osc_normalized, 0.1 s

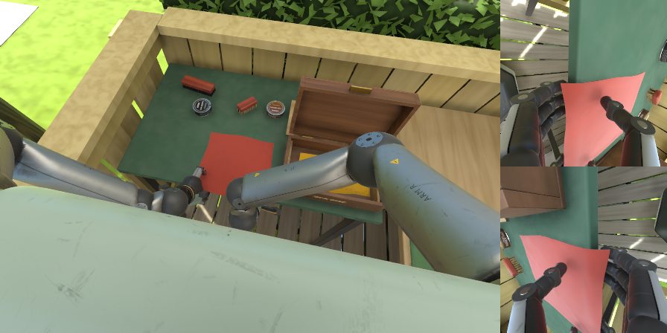R 391 62 6, 57 0 -82, -82 0 -57, 52, tips 0 -36 145, 23 33 147, 0 34 147, -23 33 147. L 392 245 6, 58 -1 -82, 82 1 58, 51, tips 0 36 145, 23 -33 147, 0 -34 147, -23 -34 147. Base. Head 12 64. Camera 114 14 795, 43 9 -90, 21 -98 0

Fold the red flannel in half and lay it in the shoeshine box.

[-0.004, 0.000, 0.041, 0.000, 0.000, 0.000, 0.32, 0.000, 0.008, 0.000, 0.000, -0.009, 0.000, 0.000, -0.009, 0.000, 0.000, -0.009, 0.000, -0.009, 0.001, 0.038, 0.000, 0.000, 0.000, 0.32, 0.000, -0.008, 0.000, 0.000, 0.009, 0.000, 0.000, 0.009, 0.000, 0.000, 0.012, 0.000, 0.000, 0.000, 0.000, 0.000, 0.000]
